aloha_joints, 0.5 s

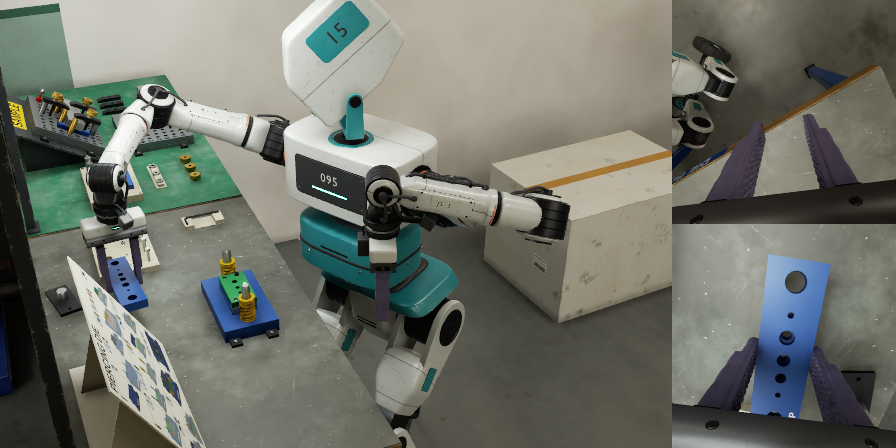R joints 121 42 -123 84 -66 82 -32, 522 -285 921, -1 0 -100, 91 -41 0, 56. L joints 137 65 -109 117 118 -103 0, 351 299 1018, 0 0 -100, 78 62 0, 44. Torso joints 272. Base. Camera 1433 1108 1994, -66 -56 -51, -64 77 -2
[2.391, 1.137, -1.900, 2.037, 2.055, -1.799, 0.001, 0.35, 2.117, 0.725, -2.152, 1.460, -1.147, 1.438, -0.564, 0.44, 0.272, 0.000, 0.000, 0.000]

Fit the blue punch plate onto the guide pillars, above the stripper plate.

[2.393, 1.142, -1.900, 2.041, 2.055, -1.800, 0.002, 0.35, 2.201, 0.711, -2.012, 1.550, -1.109, 1.582, -1.061, 0.36, 0.272, 0.000, 0.000, 0.000]
